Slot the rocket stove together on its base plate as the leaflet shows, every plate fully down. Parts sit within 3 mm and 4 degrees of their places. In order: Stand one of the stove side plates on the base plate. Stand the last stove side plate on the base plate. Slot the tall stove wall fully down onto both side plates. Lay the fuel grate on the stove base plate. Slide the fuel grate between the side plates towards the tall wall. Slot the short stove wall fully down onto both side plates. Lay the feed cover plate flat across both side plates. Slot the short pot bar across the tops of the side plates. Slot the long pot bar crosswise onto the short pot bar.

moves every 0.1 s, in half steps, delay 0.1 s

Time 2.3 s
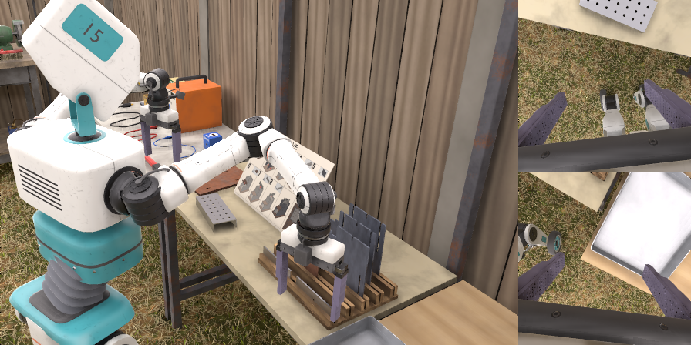C526 R530693471500600500579500438128e501621540 L424679630500600500579500438128e354630650

hold
B500500505
B500500518
B500500535
R500498504 L496500503 B500500549
B500500560
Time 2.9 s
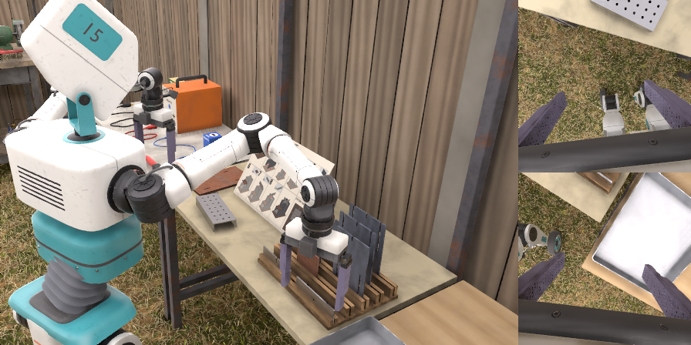C526 R534693485500600500584500446128e499621551 L414679633500600500584500446128e342630646

B500500565
R500500500 B500500564
B500500558
B500500548
B500500534
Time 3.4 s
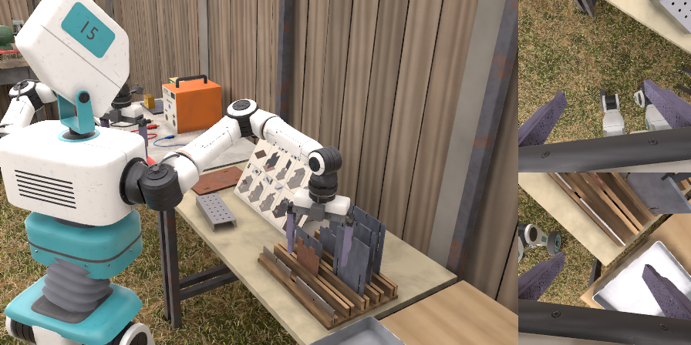C526 R540693521500600500594500466128e490621577 L389679637500600500594500467128e316630634

B500500516
R500502496 L503500499 B501500501
B502500491
B504500483
B506500476
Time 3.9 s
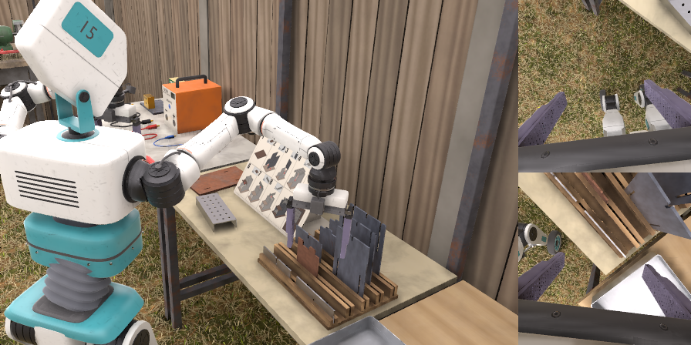C526 R540693521500600500594500467128e491621578 L389679638500600500594500467128e316630634

R501500498 L502500501 B509500469
B510500463
B512499456
L501500498 B514499449
B515499443
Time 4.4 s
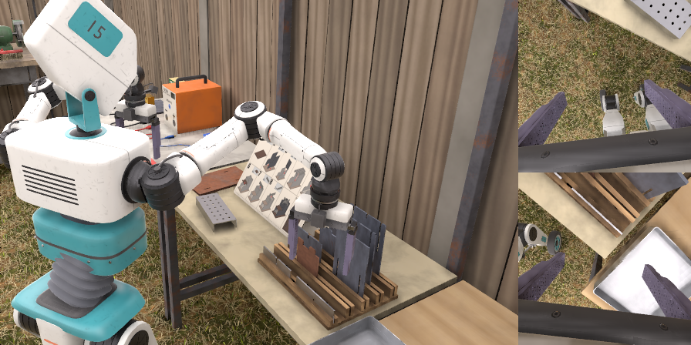C526 R540693503500600500588500453128e500621566 L408679641500600500588500453128e336629649

R500500500 B516499439
L500500500 B518499434
R501500498 B519499429
L502500501 B520499425
B521499423
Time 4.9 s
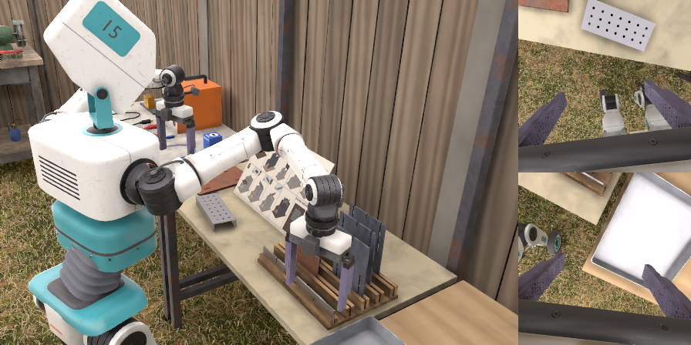C526 R532693472500600500573500432128e510621544 L441679640500600500573500432128e373629666

R498500499 B521498421
B522498419
B522498417
B522498417
B522498418
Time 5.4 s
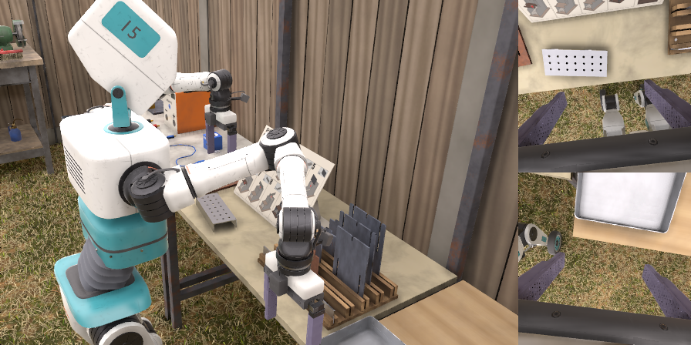C526 R514693440500600500548500412128e515621515 L479679628500600500548500413128e422629673

B522499420
B521499421
B520499424
B519498427
B519498431
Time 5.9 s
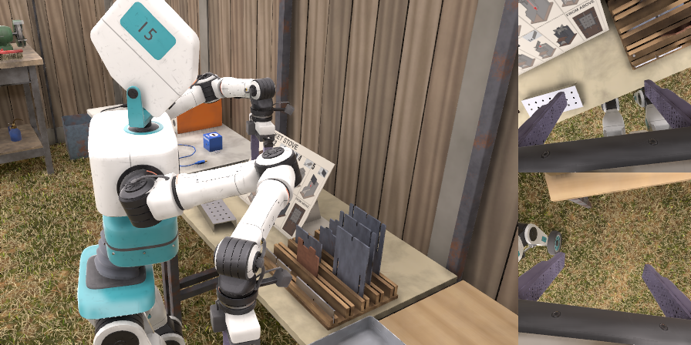C526 R487693416500600500520500402128e510621487 L509679605500600500521500402128e469629666

B518499435
B516500440
R500500500 B514499445
R500500500 B513499451
L500500500 B511500458
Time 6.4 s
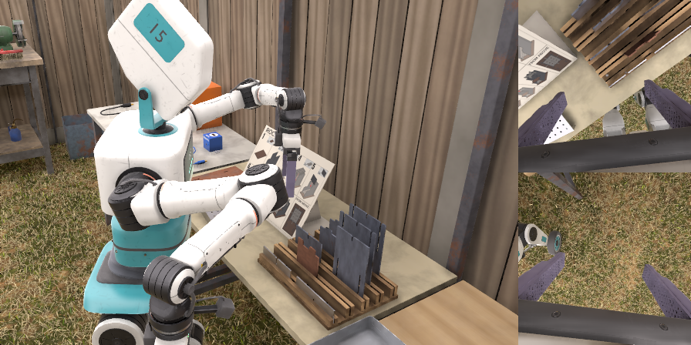C526 R463693403500600500498500400128e502621468 L527679583500600500498500400128e501629651

B509500465
B508500472
R500500500 B506500479
B504500486
R504500502 L498500504
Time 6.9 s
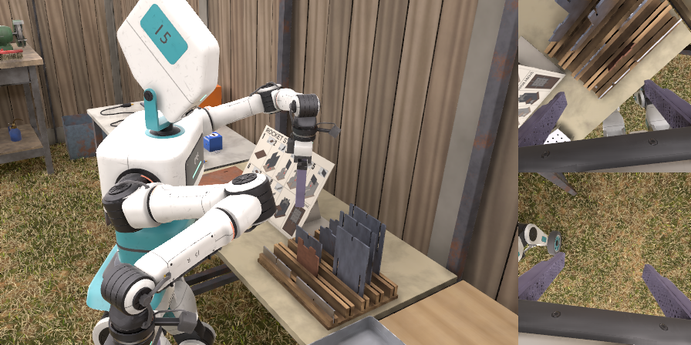C526 R452693400500600500488500401128e497621460 L534679572500600500488500401128e514629643

hold
hold
hold
L501500498
hold
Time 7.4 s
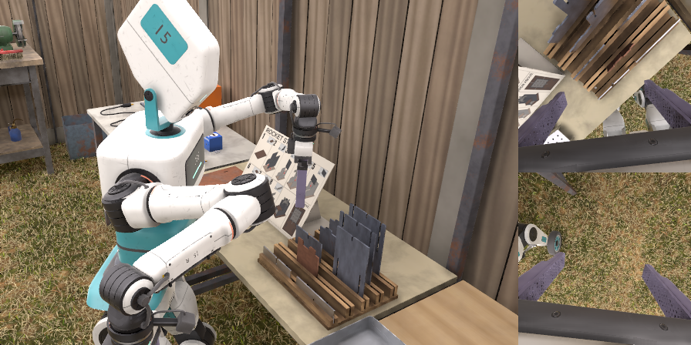C526 R453693400500600500488500401128e497621460 L533679573500600500488500401128e514630643

hold
R517488519509496500500 L509502500500490500460
R536474541519492498500 L515502501500478500460
R543468549527490495500 L521504501500468500460
R540468550532488493500 L526504501500464500500
R535472548536488495500e485472490 L527504499500462500460
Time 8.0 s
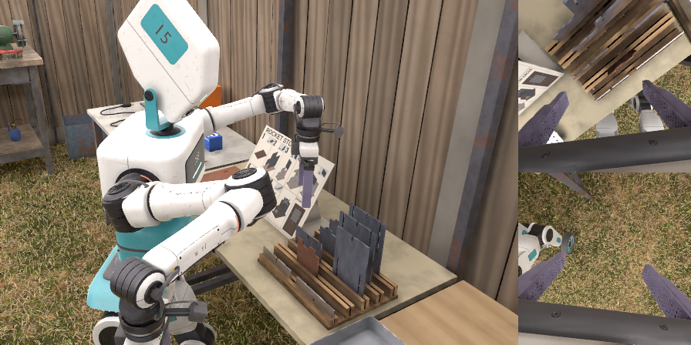C526 R460688408502599515494515401128e497618462 L537680573500600500507500400100e515630642

R532474544537488493500e473454487 L527506499500462500460
R530474543535488492500e461442484 L527506499499462497460
R527474541533488491500e458444482 L527504499499462497460
R528472540533488491500e455450479 L527504499500462500467
R528472540534488489500e450454474 L527506499500462500500
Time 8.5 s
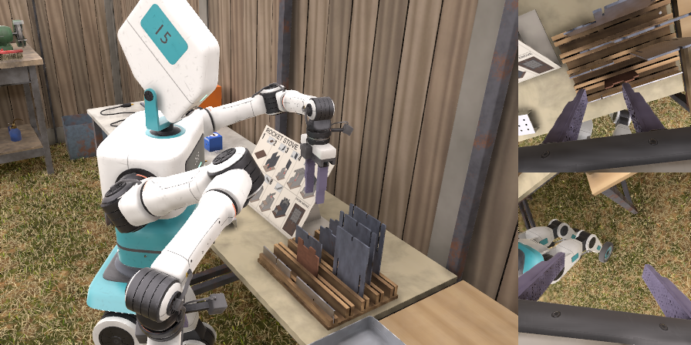C526 R468680420504588547507546412128e487604458 L545681573500600500542500409039e515629640

R528474540534488489500e449462472 L527506499500462500500
R526474539534488489500e448468469 L526504501501462498500
R527472537534488489500e449476467 L527504499499464497500
R527472537534488489500e450482465 L527504499498464499500
R527474537534488489500e450488465 L528506502500462500500
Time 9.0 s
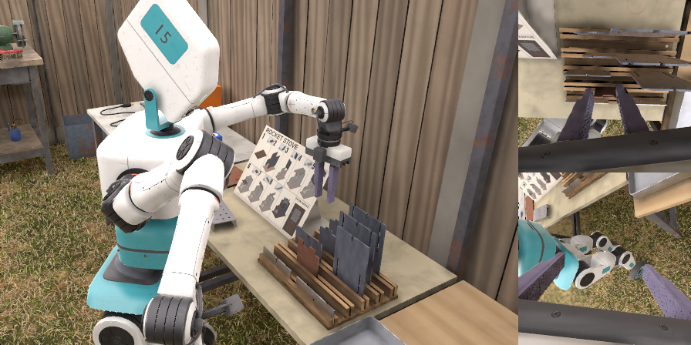C526 R475673431504568573522571433128e473596450 L552683573500600500571499430036e516629638

R529472538532490489500e454494467 L529506500500462500500
R536468546530490488500e461496475 L527504499501462498500
R544464556528490487500e462492482 L527504499501462498500
R553462565519492489500e480480506 L528504502498462499500
R558464569509496491500e501472531 L526506501498462499500
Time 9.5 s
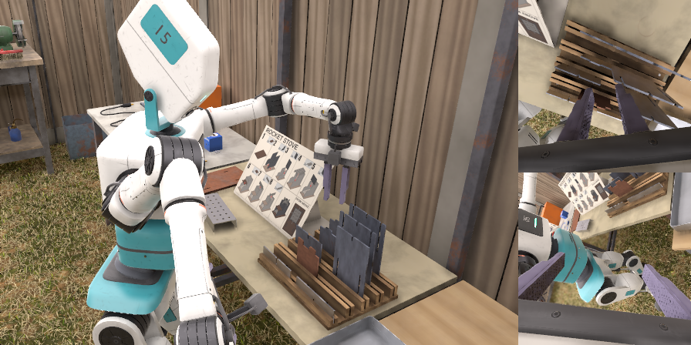C526 R485664444501544590536583458128e464593445 L560684573501600500592500461036e517629634

R553468565503498493500e512472541 L526506501500462500500
R542476551503500495500e511480534 L529506500500462500500
R523488526e505488518 L527504499501464498500
R507496508 L527504499501464498500
L527504499499462497500
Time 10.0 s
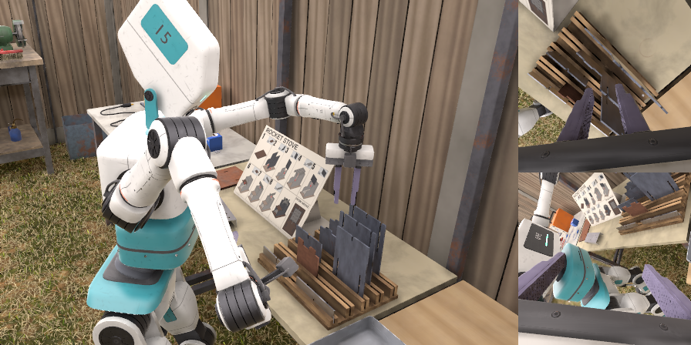C526 R496658457501542591541583461128e466588452 L567685573501600500600500496036e519629629

L527506499498462499500
L528506502500462500500
L529506500500462500500
L527504499501462498500
L526504501501464498500
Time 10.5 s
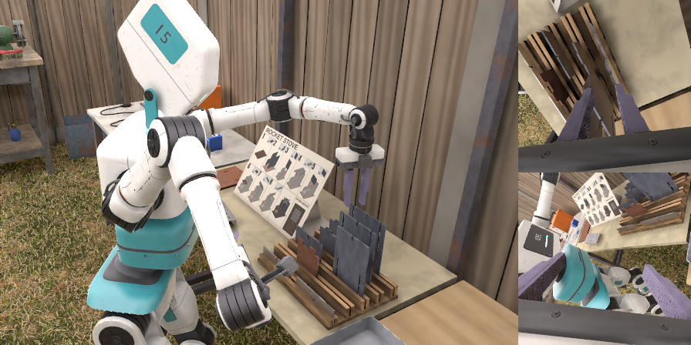C526 R496658457502542591541583461128e466589452 L575687573501600500595499532036e520630624

L521504501500468500500
L518504500500476500500
L509502500501486498500
L503500499
hold
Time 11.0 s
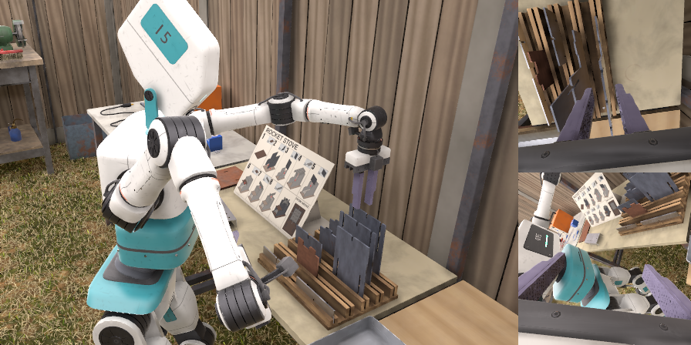C526 R496658457502542591541583461128e466589452 L579688574501600501585499553036e521630620

hold
L500524500
L499548502
L501560503
L501558503498500499464
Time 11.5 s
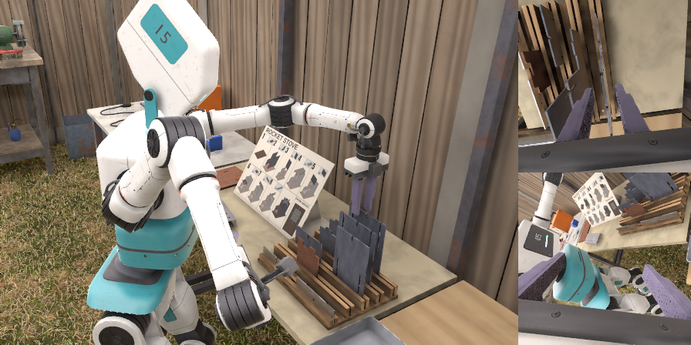C526 R496658457502542591541583461128e466589452 L579696574501600501585498552036e521634621

L499546502
L499532502
L498516499
hold
hold
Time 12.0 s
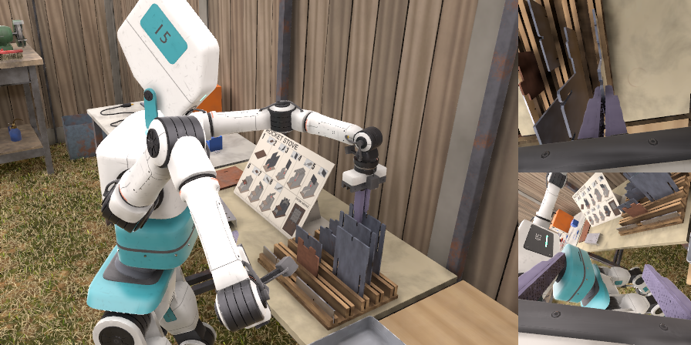C526 R496658457502542591541583461128e466589452 L579703574502600501585498552004e521638623

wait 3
L500484500
L500462500
L500432500
L498414499
L490418506501490498500
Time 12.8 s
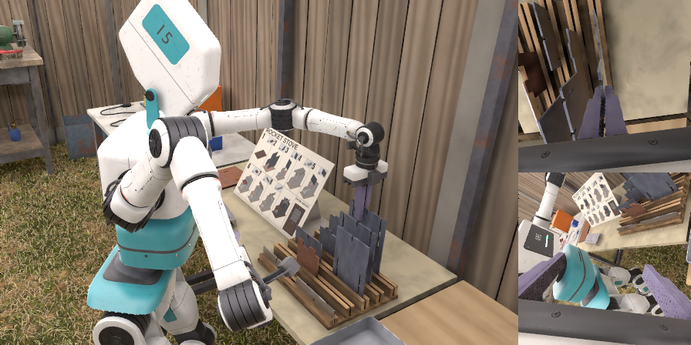C526 R496658457502542591541583461128e466589452 L579695574501600501585499552004e521633622

L479438521500476500500
L457454544500472500500
L437460563498476499500
L425466573500482500500
L422472576499486502500e456488598
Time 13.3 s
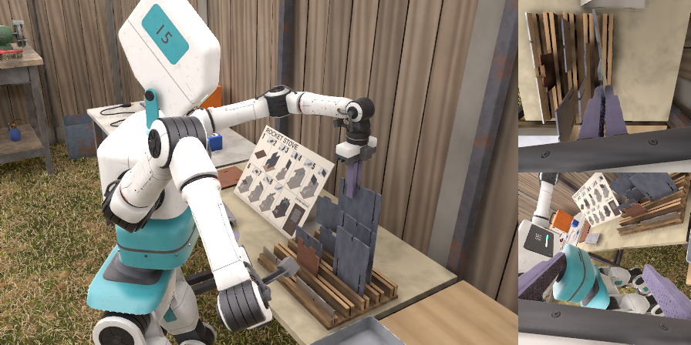C526 R496658457502542591541583461128e466589452 L568682585502600500573498568004e515628641

L422478576501490503500e452496592
L422482576501492503500e448502586
L422484576500492500500e440504584
L422486576500494500500e436508578
L422486576501494503500e433510572
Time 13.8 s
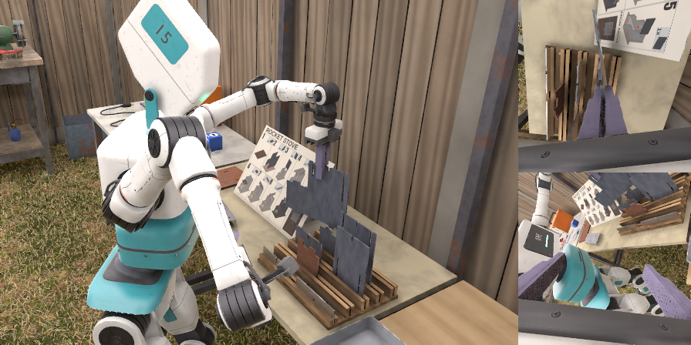C526 R496658457502542591541583461128e466589452 L547679606502600500566498575004e499629665

L422488576501492503500e428514568
L422490576499490502500e421518564
L422490576500490500500e418520556
L420494575501490503500
L422494576501490503500
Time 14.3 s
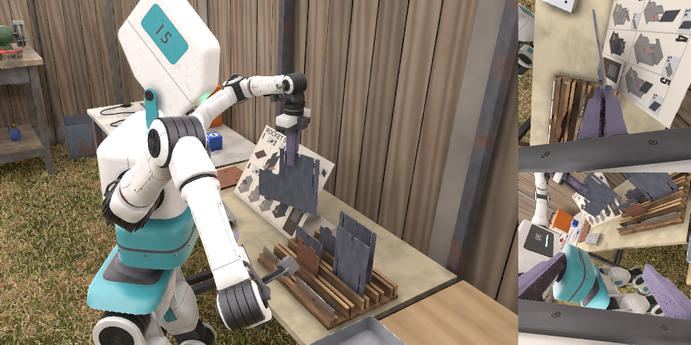C526 R496658457502542591541583461128e466589452 L526678627502600500559499580004e476635682

L422496576499488502500
L424496572500488500500
L438498557502490501500
L453498542501490503500
L463496536499492502500
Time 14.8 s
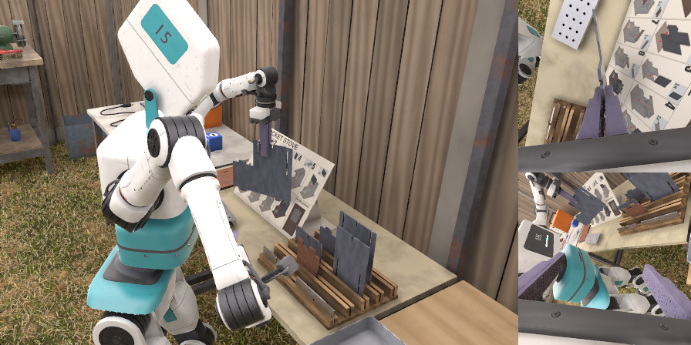C526 R496658458502542591541583461128e466589452 L506679645501600501550499586004e453644689

Re500500500 L462496537500492500500e438510504
L445500551500490500500e415502502
L429502566501486503500e387500495
Re501500498 L423502574501482503500e368492480
L425502575502480501500e361478467
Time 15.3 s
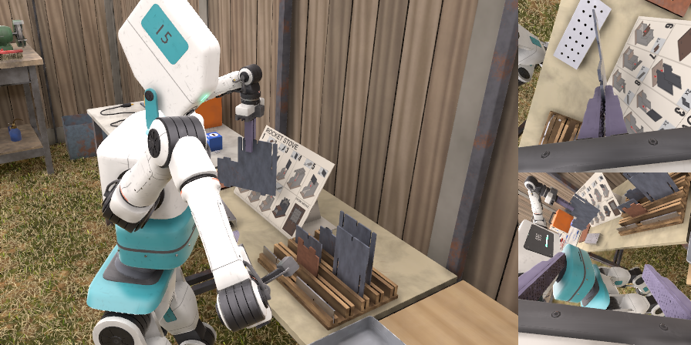C526 R496658457502542591541583461128e466588452 L491681659501600500541500591004e426645687

L426502578502478501500e373466455
L429502579502476501500e389452445
L432502583501474503500e407454445
L433500586501474503500
L438500588502472501500
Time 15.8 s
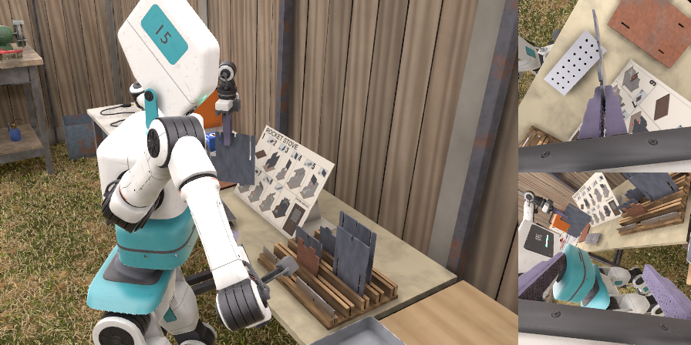C526 R496658457502542591541583461128e465589452 L472684681500600500520500598004e398636673

L443500588500468500500
L448500591500464500500
L454500593502464501500
L461500592502464501500e506498505
L468502591502462501500e516502514
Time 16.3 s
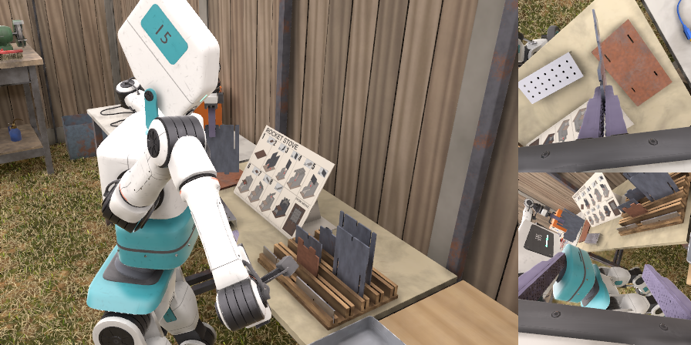C526 R496658457502542591541583461128e465589452 L457686706500600500488500599004e393636670

L477506586500462500500
L487510584500464500500
L508520577502464501500
L527530568502466501500
L541534555502474501500
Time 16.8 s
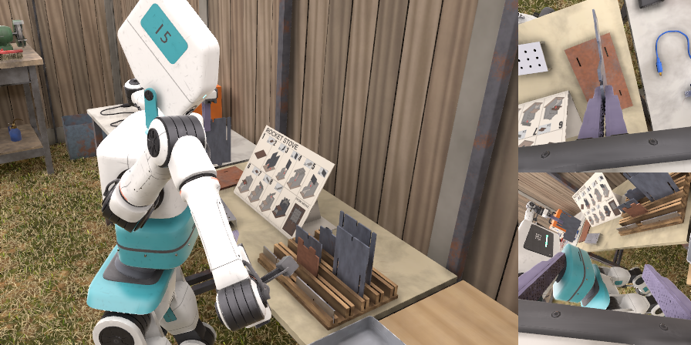C526 R496658458502542591541583461128e466589452 L453692729500600500455500589004e403636677

L540532541502480501500e550516530
L525518521500488500500e533516520
L512500503e511504505
hold
L504490495
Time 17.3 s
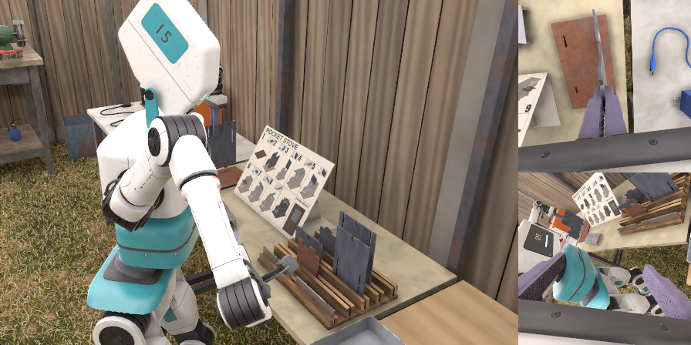C526 R496658458502542591541583461128e466589452 L459699737500600500443500583004e409638681

L504492497
L501502498
L497512496501500498500
L497512496
L499506497
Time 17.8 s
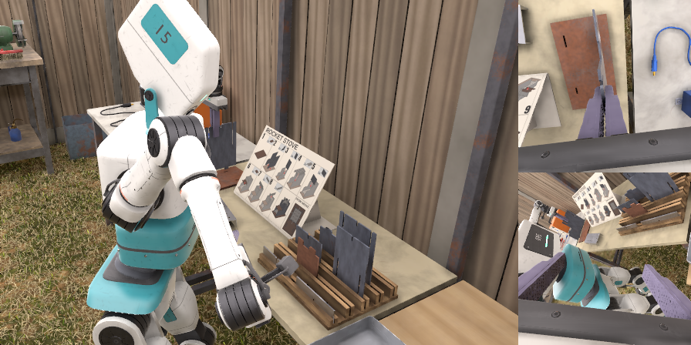C526 R496658458502542591541583461128e465589452 L459702737501600500444500583004e408639680

L501500498
L501498498
L500496496
L501496494
L503494493
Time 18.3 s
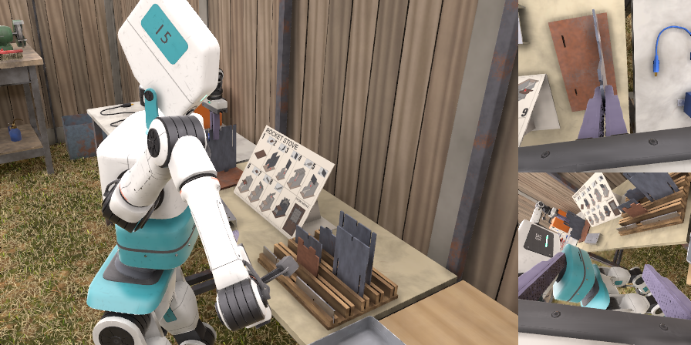C526 R496658458502542591541583461128e465589452 L459704737500600500444500583004e408639680

L505492494
L506492492
L506492492
hold
L502494496
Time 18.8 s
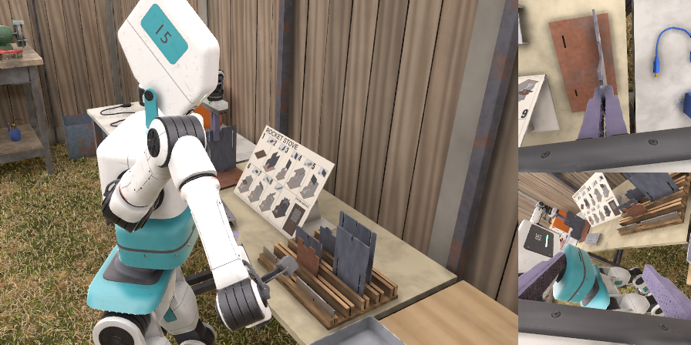C526 R496658458502542591541583461128e465589452 L459704736499600502443498582004e408639680

L500498500
L498500504
L501504503
L500502500
L501496498
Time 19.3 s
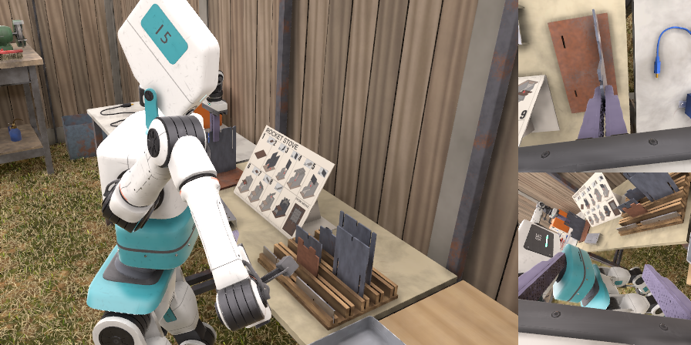C526 R496658458502542591541583461128e465589452 L459705737500600500444500583004e408640680

hold
L503496499
hold
L503502499500500500510
L503502499500500500506
L503500499
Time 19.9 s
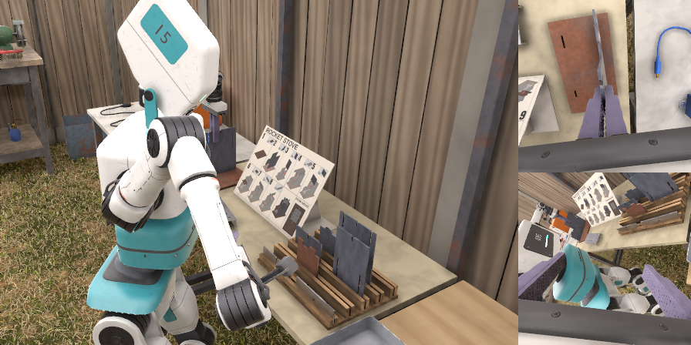C526 R496658457502542591541583461128e465589452 L459706736500600501443499582004e408640680

hold
L502498501
L498496499
L498494499
L498478499
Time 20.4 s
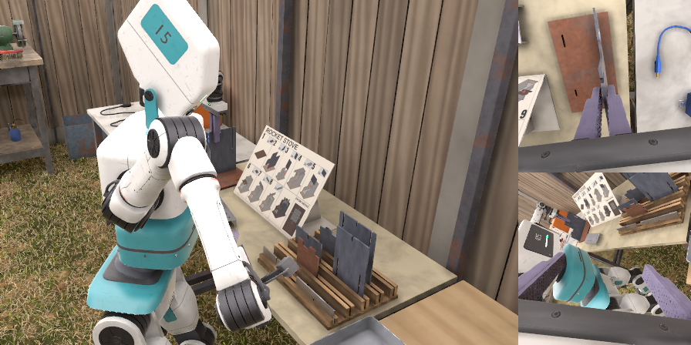C526 R496658457502542591541583461128e465589452 L459705736500600501444500583010e408639680

L500456500
L500438500e503488499
L501432498500502500526
L509446482500508500500
L521466461500516500500
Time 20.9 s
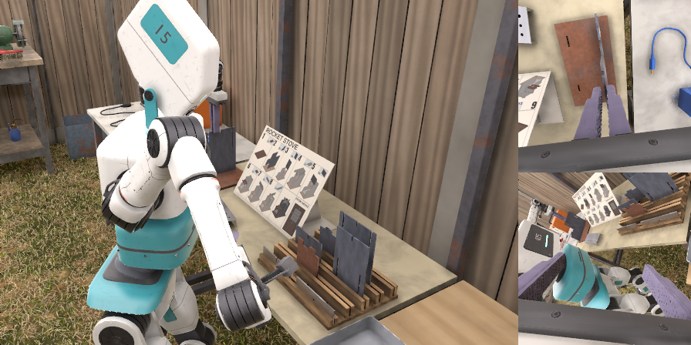C526 R496658457502542591541583461128e466589452 L459691736501600501445500583010e409635680

L536484438500524500500
L547496418500530500500
L553502408498532499500e491508496
L554506404498532499500e499514502
L554508404500534500500e506512505
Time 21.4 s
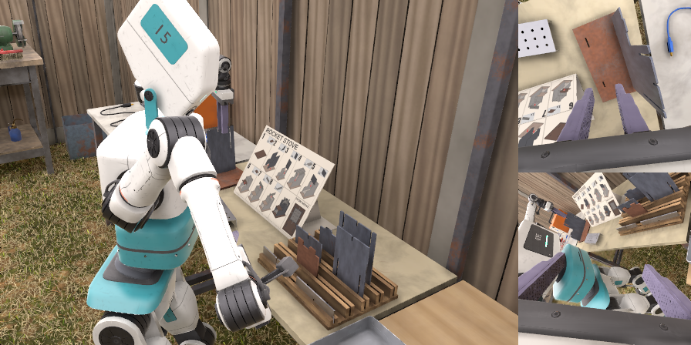C526 R496658457502542591541583461128e465589452 L471688716501600501467499594036e406636679

L554508404500534500500
L555508402497534501500
L557510403497534501500
L556510405498534499500e542508520
L554508404498534499500e550508521
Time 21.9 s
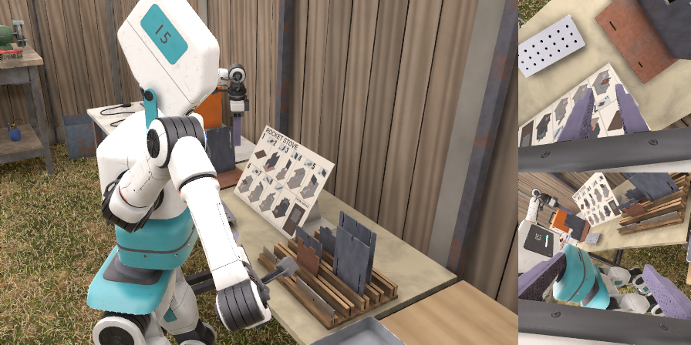C526 R496658457502542591541583461128e465589452 L486691689500600502499498600036e413637683

R500500500 L554508404498532499500e558510523
L554510404498532499500
L556508405498534499500
L556508405500534500500
L554508404500534500500
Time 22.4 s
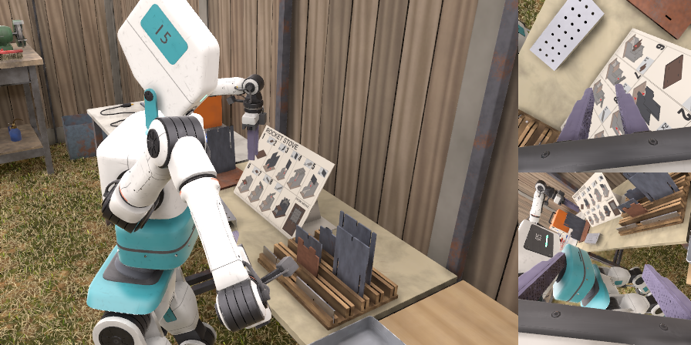C526 R496658457502542591541583461128e465589452 L500693666501600501528499596036e429639688

L554508404498532499500
L556506405498530499500
L558502406498530499500
L558500406498528499500
L557498408500526500500
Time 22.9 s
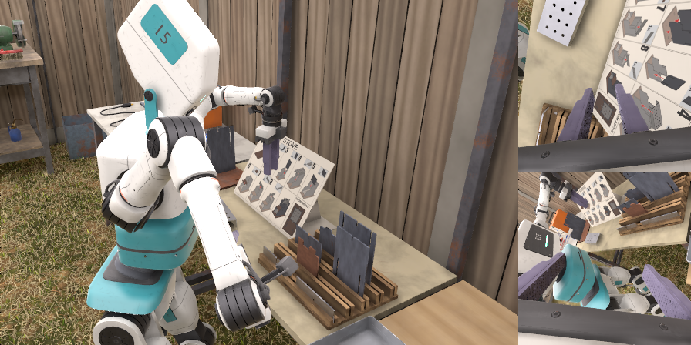C526 R496658457502542591541583461128e465589452 L517694637501600501558499582036e467645686

L560496407500524500500e616512451
L562492407500522500500e607506442
L561488409498520499500e597502435
L561490409498518499500e588488431
Re499502502 L563488410499516497500e575468430
